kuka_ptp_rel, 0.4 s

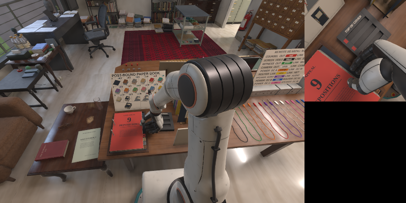R joints -13 16 130 0 32 82, 495 166 60, 3 67 -74, 14 -74 -66, 22, tips 21 45 176, 30 88 178, 6 88 178, -18 89 172, -39 92 155. Torso joints 504. Base. Camera 21 150 802, 68 -5 -73, -8 -100 0

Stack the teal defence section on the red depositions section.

PTP_REL {A1 0.97, A2 -6.66, A3 -7.67, A4 -16.68, A5 17.71, A6 -7.79}
GRIP(21.9)
